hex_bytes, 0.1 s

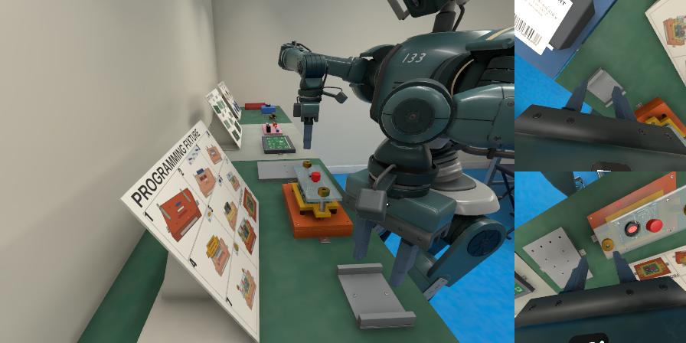R 146 221 710, -1 100 0, -16 0 -99, 46. L 162 257 258, 0 100 0, -54 0 84, 45. Base. Camera 400, -1 41 91, 100 2 0

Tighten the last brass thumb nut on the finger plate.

7D97297B0800800800735800800800800800800976800800800
